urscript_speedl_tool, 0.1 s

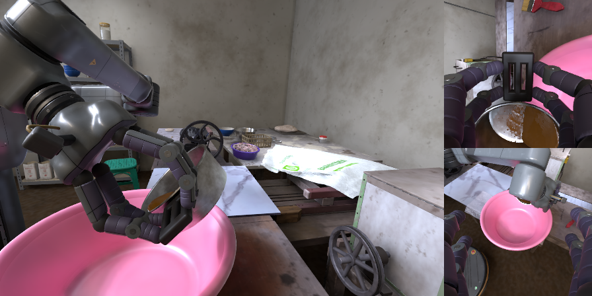R -390 -56 213, 65 57 50, 64 -5 -77, 151, tips 22 -87 176, 22 87 176, -22 87 176, -22 -87 176. L -64 157 269, 74 67 -7, -67 73 -12, 40, tips 22 29 175, 22 -30 175, -22 -30 176, -22 30 176. Camera 1136, 1 26 97, 100 -3 0

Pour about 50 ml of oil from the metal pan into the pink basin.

speedl(in_tool([-0.030, 0.012, -0.141, 0.00, 0.00, 0.00]), a=5) # right
rq_move(0) # right
set_thumb([0.000, 0.000, 0.000]) # right
set_index([0.000, 0.000, 0.000]) # right
set_middle([0.000, 0.000, 0.000]) # right
set_ring([0.000, 0.000, 0.000]) # right
speedl(in_tool([0.006, 0.012, -0.015, 0.37, -0.01, 0.10]), a=5) # left
rq_move(212) # left
set_thumb([0.000, 0.000, 0.000]) # left
set_index([0.000, 0.000, 0.000]) # left
set_middle([0.000, 0.000, 0.000]) # left
set_ring([0.000, 0.000, 0.000]) # left
